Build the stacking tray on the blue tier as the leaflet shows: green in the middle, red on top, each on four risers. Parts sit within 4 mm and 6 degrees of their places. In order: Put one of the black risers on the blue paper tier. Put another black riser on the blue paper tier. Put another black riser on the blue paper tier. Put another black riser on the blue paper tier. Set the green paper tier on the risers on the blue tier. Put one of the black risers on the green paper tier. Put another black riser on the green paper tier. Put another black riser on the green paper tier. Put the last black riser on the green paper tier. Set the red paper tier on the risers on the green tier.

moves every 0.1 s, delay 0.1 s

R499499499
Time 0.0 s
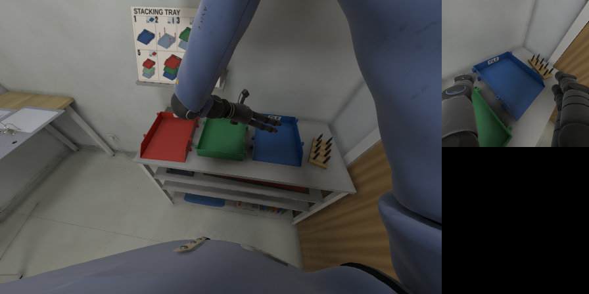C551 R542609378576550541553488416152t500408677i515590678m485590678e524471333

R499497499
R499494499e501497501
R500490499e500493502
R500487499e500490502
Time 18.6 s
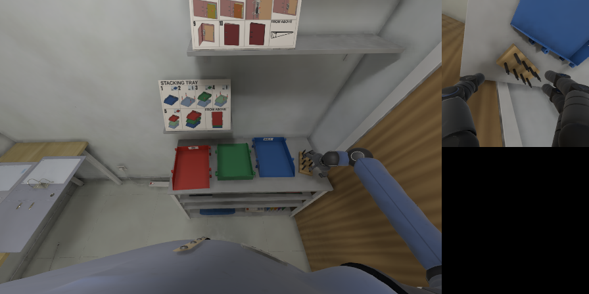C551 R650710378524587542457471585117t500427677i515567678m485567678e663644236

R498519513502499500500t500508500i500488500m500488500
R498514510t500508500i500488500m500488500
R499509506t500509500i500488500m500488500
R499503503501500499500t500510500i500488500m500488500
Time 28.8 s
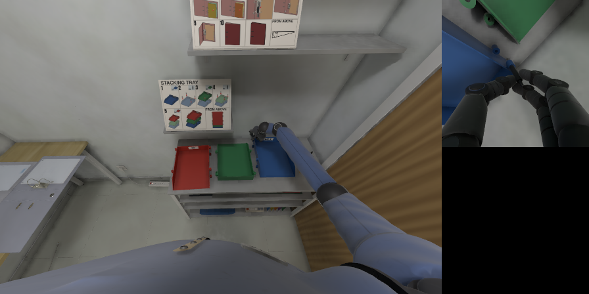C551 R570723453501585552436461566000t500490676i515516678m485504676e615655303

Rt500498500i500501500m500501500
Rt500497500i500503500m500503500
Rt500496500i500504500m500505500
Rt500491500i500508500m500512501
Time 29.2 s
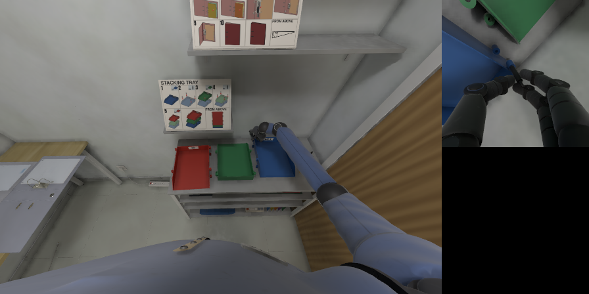C551 R570723453501585552436461566002t500488676i515518679m485506676e615655303

Rt500489500m500514501
Ri500503500m500512502
Ri500499499m500508501
Rm500504501
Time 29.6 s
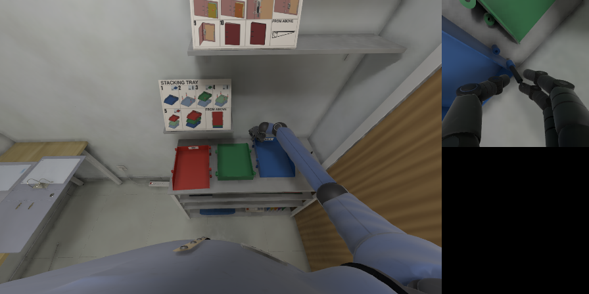C551 R570723453501585552436461566022t500477676i515525679m485519677e615655303

hold
Ri500499500
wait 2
R499489498m500501500
R500480495
R507474489500501500500
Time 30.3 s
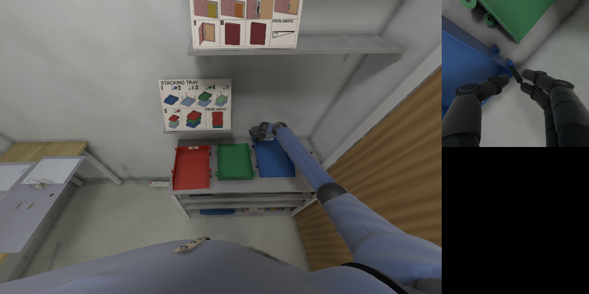C551 R570721453501585552436461566024t500476676i515523678m485522678e615655303

R517475483500502499500
R528483476499503499500
R536494470499505499500
R540500468499505499500
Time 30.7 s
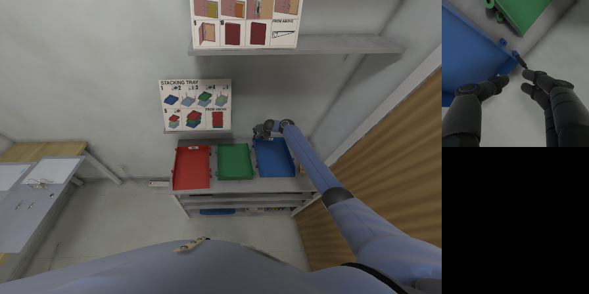C551 R577712446503585552437461567024t500476676i515523678m485523678e620656297

R540501469499505498500
R540501469499505498500
R540500468499505499500
R538500469499505499500
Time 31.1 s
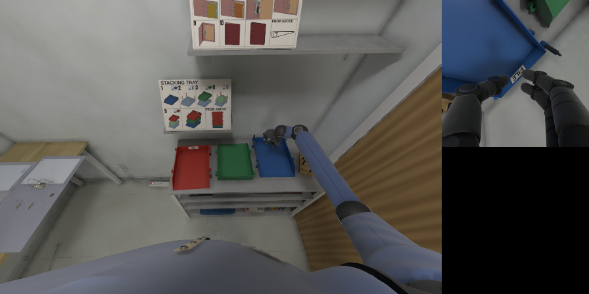C551 R595713433509585551442463572024t500476676i515522678m485523678e630658284

R539500469499505498500
R540500469499505498500e523494473
R539501469499505499500e523493473
R539500469499505499500
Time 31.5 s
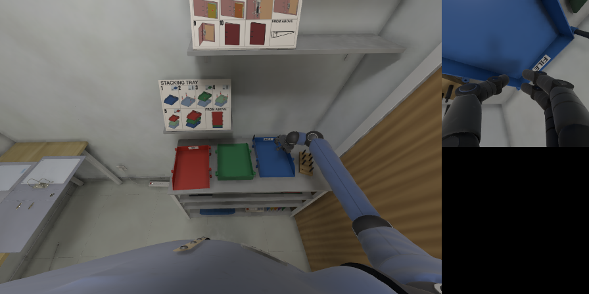C551 R612713419514586549447464577024t500476676i515522678m485523678e639657271

R539500469499505498500
R539500468499505498500
R538501469499505499500
R539501470499504499500
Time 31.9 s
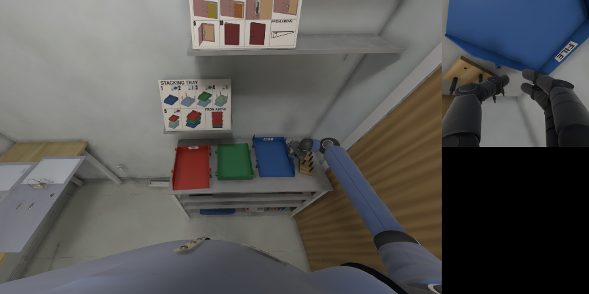C551 R630714405519586547452466581024t500476676i515522678m485523678e649654257

R539503469499504498500
R539506468499505498500
R537508470499505499500
R533508474499504499500
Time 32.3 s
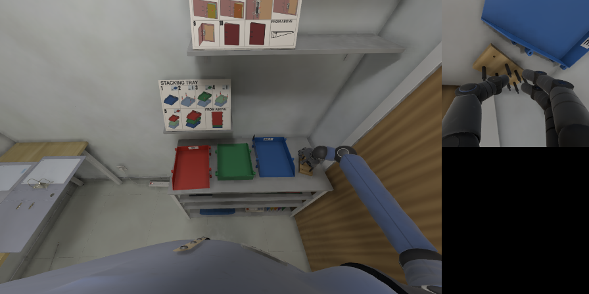C551 R648716392524586545457468584024t500476676i515522678m485523678e657649244

R527508478500504499500
R519506484500503499500
R512503489
R505501495
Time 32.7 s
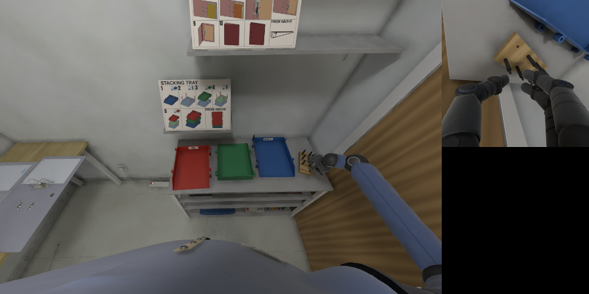C551 R660720383527586543462469587024t500476676i515522678m485523678e662645235

R501499498
hold
hold
hold
R500507500500501499500
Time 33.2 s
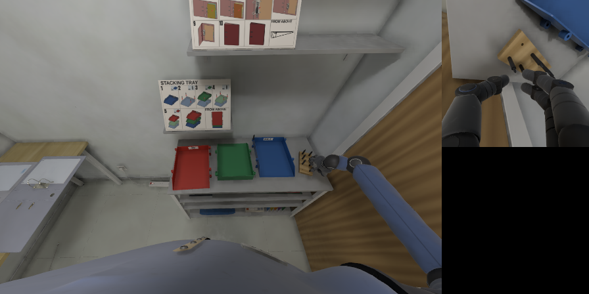C551 R662721381528586543462469587024t500476676i515522678m485523678e663644233

R501515501
R502519502
R502518502
R501515502
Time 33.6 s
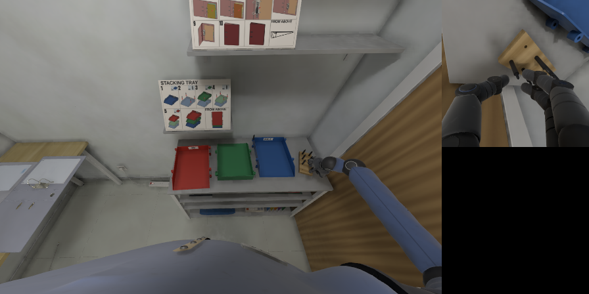C551 R663728382528586542462470587024t500476676i515522678m485523678e662646234

R500509501
R499504500
hold
hold
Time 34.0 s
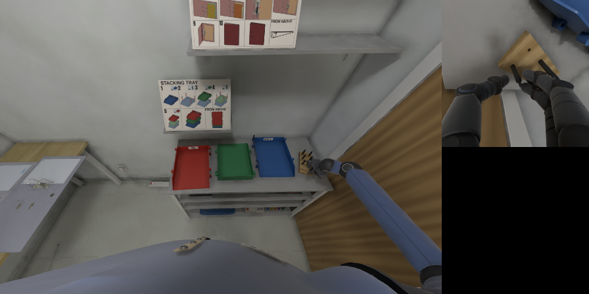C551 R664732383529586542462470587024t500476676i515522678m485523678e661647234

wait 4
Rt500504500i500495500m500495500
hold
hold
Rt500504500i500495500m500495500
Ri500495500m500495500
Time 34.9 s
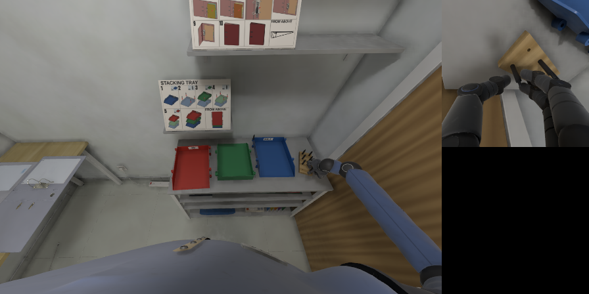C551 R664732383529586542462469587016t500480676i515518678m485518678e661647234

Rt500504500
Rt500504501i500495500m500495500
Ri500495500m500495500
Rt500504500i500499500m500495500
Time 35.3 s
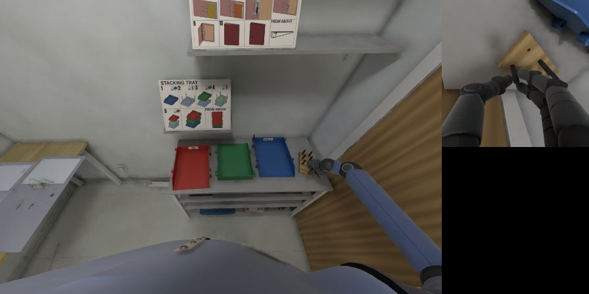C551 R664732383529586542462469587007t500484676i515513678m485513678e661647234

Rt500499500m500495500
R499496499t500504498i500496498m500499499
R499492499t500507497i500492497m500497498
R499487499t500512495i500489496m500495497
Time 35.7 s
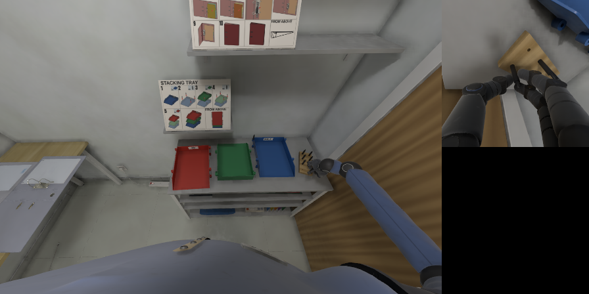C551 R664732383529586542462469587003t500485677i515513678m485508678e661647234

R499483499m500494497
R499480499i500489496m500496498e504494504
R499479500i500488495
R500483500499500500500
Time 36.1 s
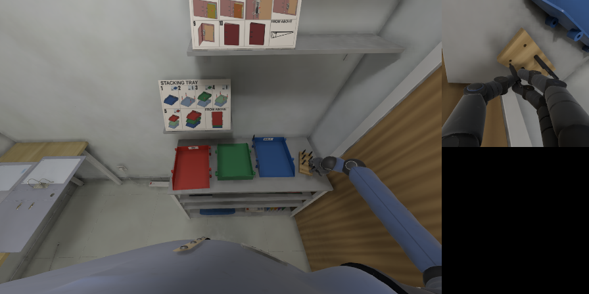C551 R664725383529586543462469587000t500488676i515513678m485503675e662645234

hold
hold
hold
hold
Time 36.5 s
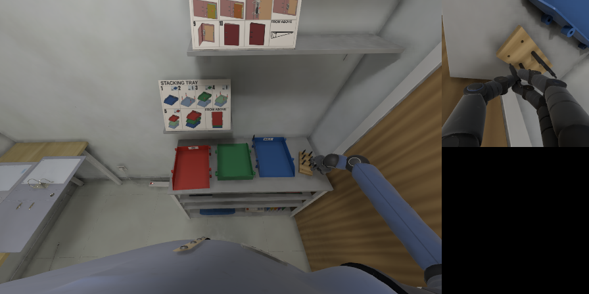C551 R664722383528586542462470588000t500488676i515513678m485503675e662645235

R495487504501499500500
R489477510501497500500
R481475521501494501500
R474478532502492502500
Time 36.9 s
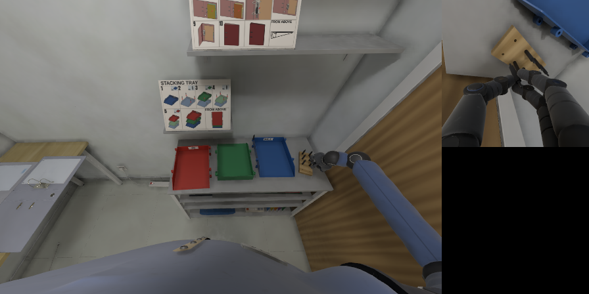C551 R661716387527586544459469586000t500488676i515513678m485503675e662644237

R471482538503491502500
R472488540503492501500
R474492543502494501500
R478495545501495501500
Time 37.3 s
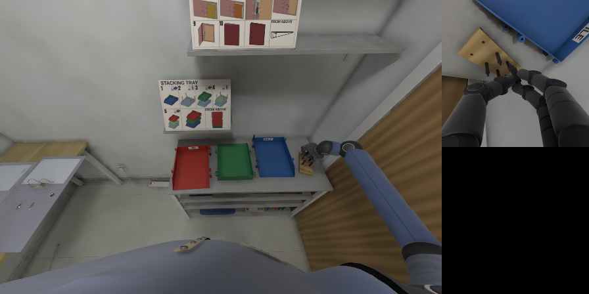C551 R649710404519585550450465579000t500488676i515513678m485503675e658647249

R482498548501497501500
R486500548
R487502548501500500500
R488503548
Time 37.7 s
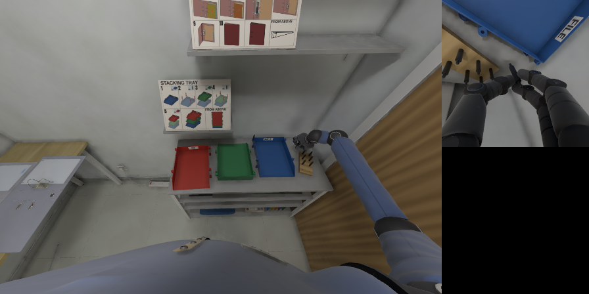C551 R642711425516585551448464577000t500488676i515513678m485503675e650649268

R488504548
R489504546
R490504540
R492505531
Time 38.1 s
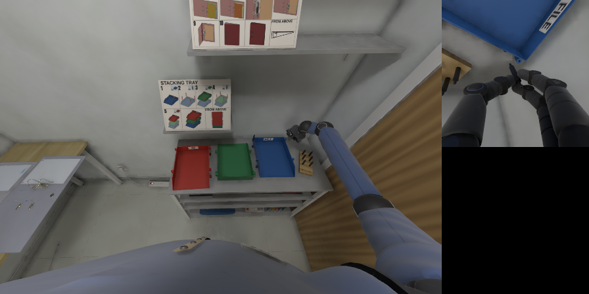C551 R637713446516585551448464577000t500488676i515513678m485503675e640647287

R496505518
R498505507t500508497i500487495
R499503501
hold
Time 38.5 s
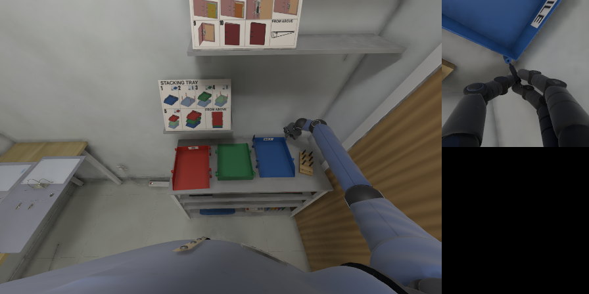C551 R636716454516585551448464577000t500488676i515513678m485503675e635645296

hold
hold
hold
hold
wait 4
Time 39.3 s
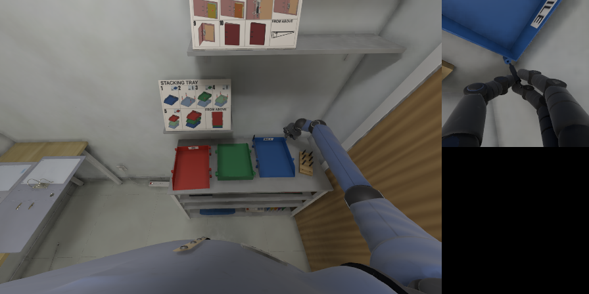C551 R636717454516584551448463577000t500488676i515513678m485503675e635646296

R500500498
R500501497
R500501498
R499502499
R499502499
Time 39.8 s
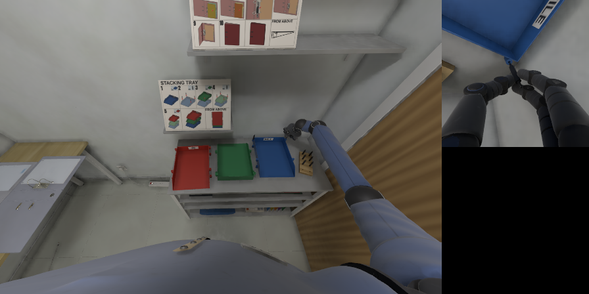C551 R636718454516584551448463577000t500488676i515513678m485503675e635646295

R499501499
R499501499
R499502499
R499502499
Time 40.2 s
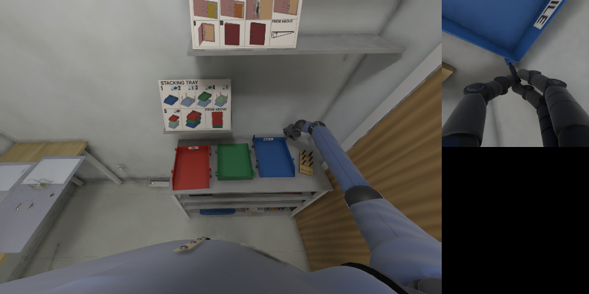C551 R636719454516584551448463577000t500488676i515513678m485503675e635646295

R499502499
R499501499t500507497i500486494
hold
hold
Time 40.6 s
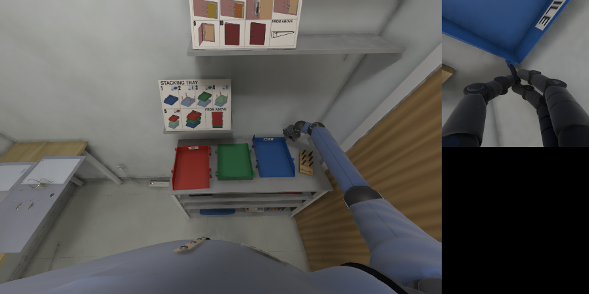C551 R636721454516584551448463577000t500488676i515513678m485503675e635646295

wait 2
R499500499
R499502499
R498503499
R498502499
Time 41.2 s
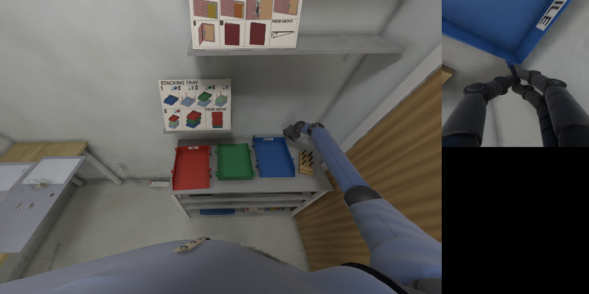C551 R636722454516584551448463577000t500488676i515513678m485503675e634646295

hold
hold
hold
Rt500504499i500493497
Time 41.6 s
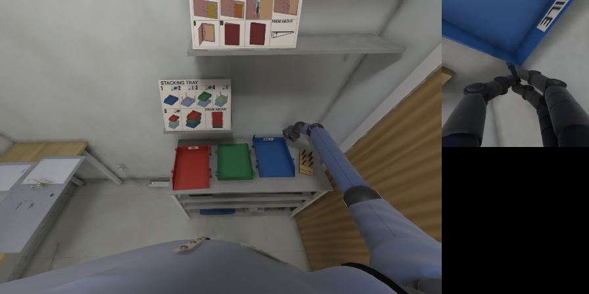C551 R636723454516584551448463577000t500488676i515513678m485503675e634647295

Rt500499500i500499500m500499500
Rt500498500i500501500m500502500
Rt500497500i500503500m500503500
Rt500496500i500504500m500505501
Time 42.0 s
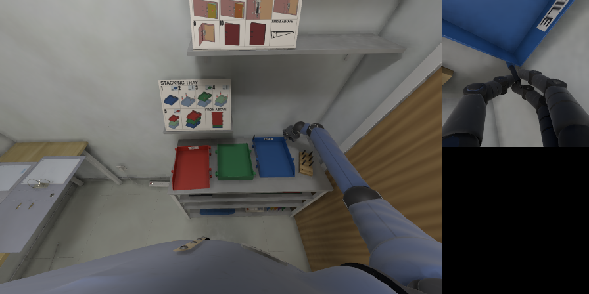C551 R636723454516584551448463577000t500487676i515514679m485503675e634647295

Rt500492500i500508499m500512501
Rt500492500m500514502
Ri500505500m500513502
Rm500508502
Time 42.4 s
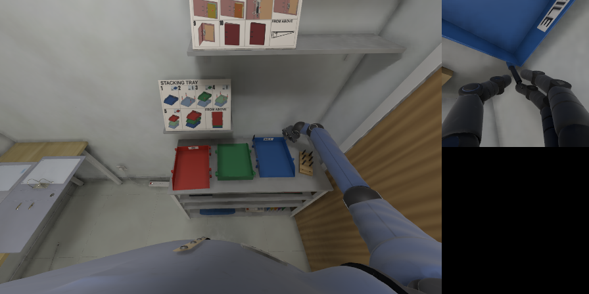C551 R636723453516584551448463577015t500479676i515520678m485514676e634647295

hold
Rt500499500m500502501
hold
hold
R499489498m500501500
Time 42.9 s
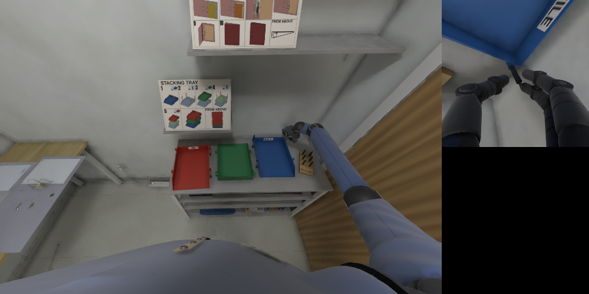C551 R636723453516584551448463577023t500476676i515523678m485522678e634647295

R499480495
R502474486
R505474476499501500500
R510483465498502500500
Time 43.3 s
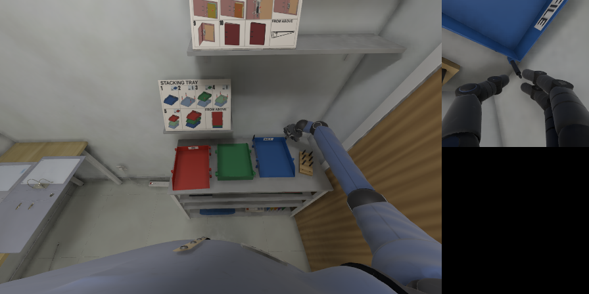C551 R637715449517584551448463577024t500476676i515523678m485522678e637647292

R513495456497502499500
R517501453497503499500e519503467
R516502453497503500500
R516502453497503500500
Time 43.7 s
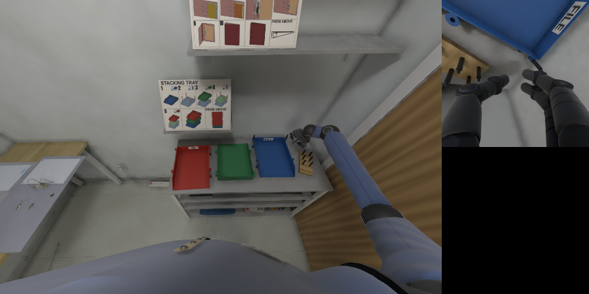C551 R643713431519586548450466580024t500476676i515523678m485522678e644649279

R516503452497503500500
R515506452497502500500
R516508453497503500500
R514510460497503500500
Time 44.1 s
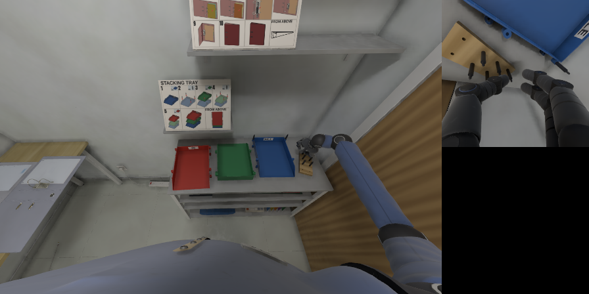C551 R650715410521587544453469583024t500476676i515523678m485522678e651650263

R511512467
R507510477498501499500
R504507484
R501502493
